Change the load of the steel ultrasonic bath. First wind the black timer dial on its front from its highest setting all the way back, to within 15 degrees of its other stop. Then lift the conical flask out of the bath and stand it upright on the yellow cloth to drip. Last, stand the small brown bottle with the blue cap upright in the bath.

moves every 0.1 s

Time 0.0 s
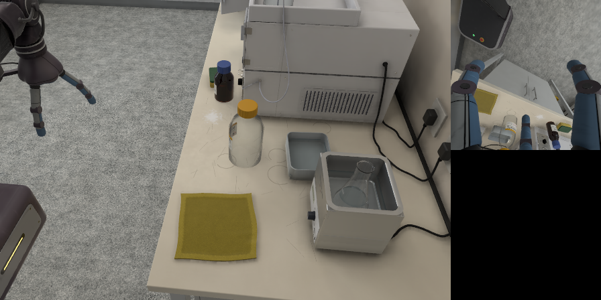C546 R400639418500600500510500600142t500418647i571541647m429541647e400577392

hold
R507500498501500499500t500506500i495497500m505497500
R517500495502500497500t500512500i490494500m510494500
R534499490503499494500i490494500m510494500
R550499485504499492500t500509499i491495499m509495499
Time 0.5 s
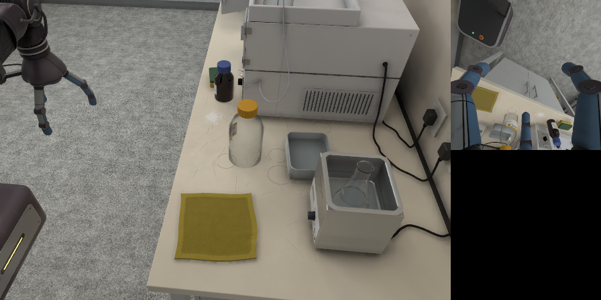C546 R403639417502600501510499600131t500427647i564537647m436537647e402577390

R562498481505499490500t500506500i491495500m509495500
R568497480506499489500t500506500i490495500m510495500
R570496479506499488500t500506500i490494500m510494500
R570495479506499487500t500507500i490494500m510494500
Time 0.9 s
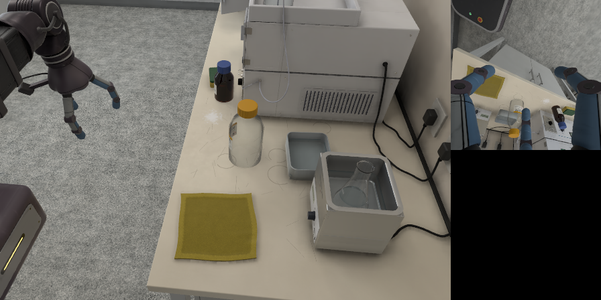C546 R422638412511599507508492599109t500435647i553531647m447531647e413577381

R570494479506499487500t500507500i490494500m510494500
R570493479507499487500t500508500i490494500m510494500
R570492478507498487500t500508500i490494500m510494500
R569491478507498487500t500509500i490494500m510494500
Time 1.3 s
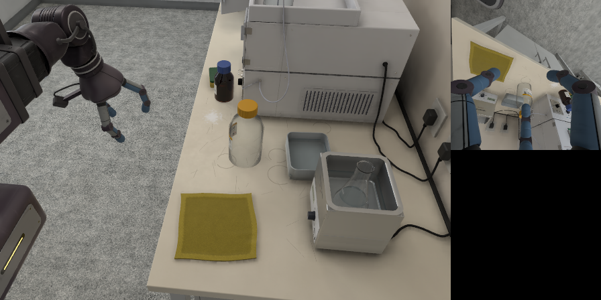C546 R444636406524596514505484599085t500444647i541524647m459524647e425577371

R569490478506499487500t500509500i489494500m511494500
R569488479506499487500t500509500i489494500m511494500
R569487479506499488500t500512500i489494500m511494500
R569486478506499488500t500512500i495497500m505497500
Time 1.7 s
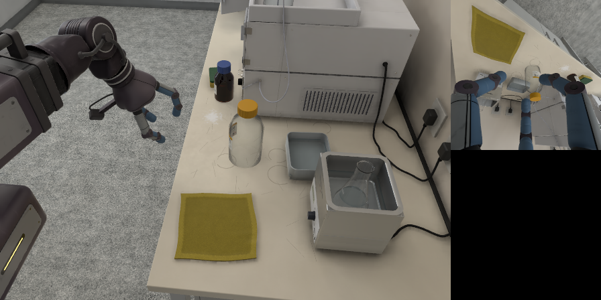C546 R469633399538590522500476597056t500457647i528516647m472516647e436577362

R568485477507499488500t500512500i496497500m504497500
R568485477507499487500t500512500
R567484477507499487500t500505499i490494497m510494497
R567483477506499487500t500502500i499500500m501500500
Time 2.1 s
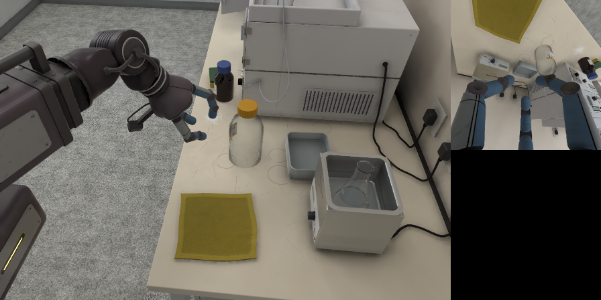C546 R491628392548582529496469595039t500471647i523513647m477513647e448577353

R567481477506499487500t500503499i497499499m503499499
R567480477506499487500t500503500i504502501m496502501
R567480476507499487500
R566479475507499487500
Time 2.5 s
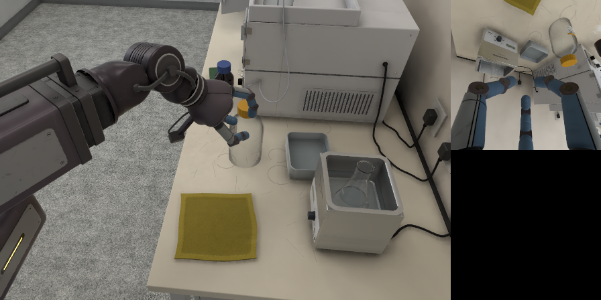C546 R513622385558573535490463593036t500473646i522513646m478513646e460577345

R566478475507499487500
R565477474507499486500
R559479476506499487500
R549482480505500489500
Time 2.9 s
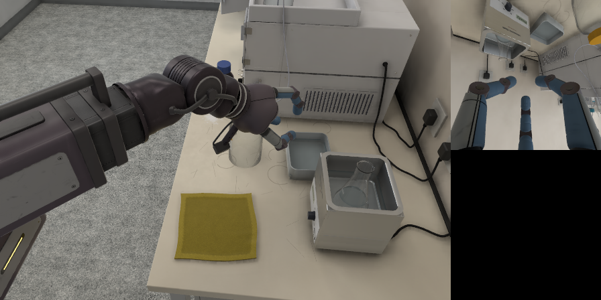C546 R531616379566563541484459590038t500473646i523513646m477513647e472577337

R533487486503500493500
R518492492502500496500
hold
hold
